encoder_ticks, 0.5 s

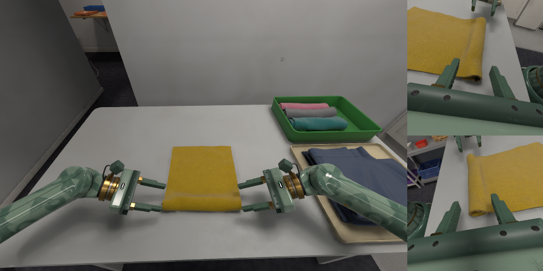R joints 33 57 -47 113 129 -58 121, 400 -122 57, -2 90 -43, 100 2 -1, 58. L joints 30 57 -43 114 128 -57 121, 400 131 56, 1 -90 -44, -100 -1 -1, 58. Torso joints 236. Base. Head 0 45. Camera 192 0 523, 71 0 -71, 0 -100 0
2425,2693,1518,3331,3516,1393,3428,58,2387,2701,1558,3340,3502,1398,3427,58,236,0,0,2048,2046,2559

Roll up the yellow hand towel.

2384,2629,1521,3289,3495,1406,3378,58,2350,2635,1559,3297,3479,1410,3380,58,236,0,0,2048,2045,2558
